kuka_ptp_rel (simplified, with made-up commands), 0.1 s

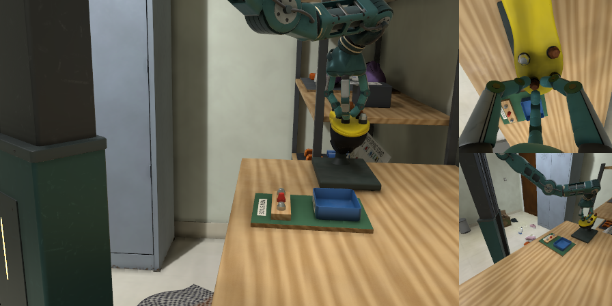R joints 19 47 51 40 -100 79, 619 -107 1009, 11 -3 -99, -6 -100 2, 20, tips 0 -19 153, 16 9 152, -16 9 152. Torso joints 814. Base. Camera -434 -690 1207, 71 66 -25, 68 -73 1

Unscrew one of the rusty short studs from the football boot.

PTP_REL {A1 -0.19, A2 -2.89, A3 5.17, A4 -1.39, A5 5.73, A6 10.76}
GRIP(21.7)
